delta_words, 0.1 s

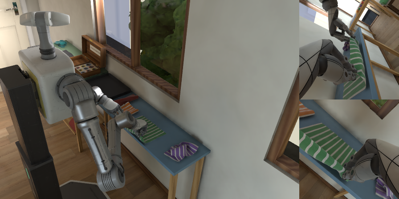R -31 1070 1209, 6 100 6, 68 -9 73, 0, tips 17 43 136, 27 55 136, 7 56 137, -11 47 60. L -158 1071 1369, 54 84 8, -63 34 70, 0, tips 17 -43 135, 26 -52 135, 7 -55 138, -11 -46 60. Base. Camera 1137, 1 56 83, 100 -3 0

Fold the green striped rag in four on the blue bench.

R right 14 up 13 away 10 tipnear 3 cw 1 tipleft 3 open 1t502517495i497492497m500491495r500499500 L right 14 up 14 away 12 tipnear 2 cw 1 tipleft 2t502485495i498506498m499510495r500500500 B500500500
